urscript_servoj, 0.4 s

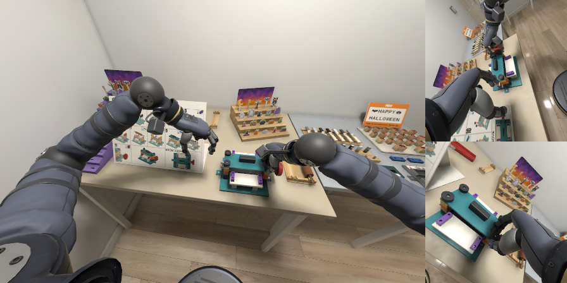R joints 67 40 -64 124 49 -90 59, 491 -94 111, 0 1 -100, 97 26 0, 19, tips 15 29 124, 24 61 125, 6 66 124, -11 43 56, -22 42 51. L joints 65 51 -42 123 90 -85 2, 432 142 191, 0 0 -100, -44 90 0, 60, tips 15 -9 124, 24 -84 125, 6 -84 125, -10 -40 66, -22 -39 60. Torso joints 653. Base. Camera 131 21 522, 72 18 -67, 25 -97 0
servoj([1.1698, 0.6945, -1.1097, 2.1673, 0.8481, -1.5697, 1.0229]) # right
rq_move(204) # right
set_thumb([0.015, 0.029, 0.124]) # right
set_index([0.024, 0.061, 0.125]) # right
set_middle([0.006, 0.066, 0.124]) # right
set_ring([-0.011, 0.043, 0.056]) # right
set_little([-0.022, 0.042, 0.051]) # right
servoj([1.1290, 0.8944, -0.7333, 2.1474, 1.5773, -1.4776, 0.0291]) # left
rq_move(95) # left
set_thumb([0.015, -0.009, 0.124]) # left
set_index([0.024, -0.084, 0.125]) # left
set_middle([0.006, -0.084, 0.125]) # left
set_ring([-0.010, -0.040, 0.066]) # left
set_little([-0.022, -0.039, 0.060]) # left
set_torso([0.653])
set_base([0.000, 0.000, 0.0000])

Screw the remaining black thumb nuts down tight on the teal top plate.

servoj([1.1921, 0.6931, -1.0944, 2.1620, 0.8749, -1.5936, 1.0154]) # right
rq_move(157) # right
set_thumb([0.015, 0.022, 0.124]) # right
set_index([0.024, 0.070, 0.126]) # right
set_middle([0.006, 0.077, 0.126]) # right
set_ring([-0.011, 0.041, 0.060]) # right
set_little([-0.022, 0.041, 0.055]) # right
servoj([1.1281, 0.8951, -0.7328, 2.1466, 1.5779, -1.4772, 0.0277]) # left
rq_move(96) # left
set_thumb([0.016, -0.009, 0.124]) # left
set_middle([0.006, -0.085, 0.125]) # left
set_little([-0.022, -0.040, 0.059]) # left
set_base([0.000, 0.000, 0.0002])
